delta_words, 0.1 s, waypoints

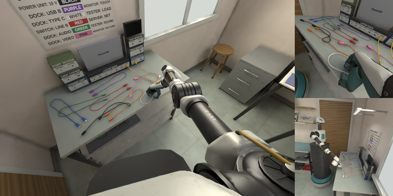R 36 686 517, -18 92 -35, -89 0 46, 7, tips 17 31 106, 18 63 108, 7 43 74, -10 40 66, -22 39 59. Base. Head -13 52. Camera 1491, 0 80 60, 100 0 0

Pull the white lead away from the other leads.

R right 1 down 4 near 1 tipaway 0 open 1t500500500i500500500m500501499l501500499 B500500500 E500500
